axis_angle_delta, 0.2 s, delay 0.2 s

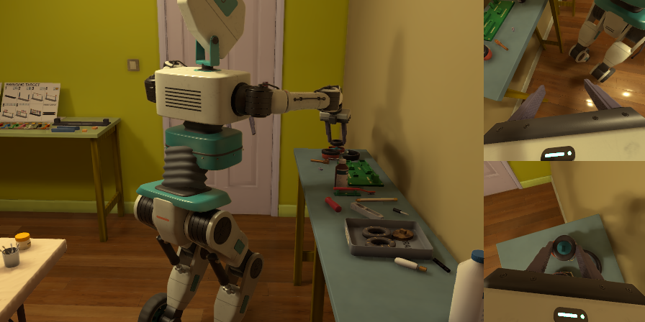R 723 -236 64, 40 5 -91, 14 -99 0, 59. L 470 128 95, -33 -47 -82, -82 57 0, 100. Base. Camera -1231 -1084 608, 78 55 -30, 58 -81 1

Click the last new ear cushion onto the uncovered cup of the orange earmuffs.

right position: 0.1 0.1 -2.3; rotation: -0.32 0.05 -0.95 0.8; gripper: 5.3
left position: 0.0 0.0 0.0
base: 0.0 0.0 0.0
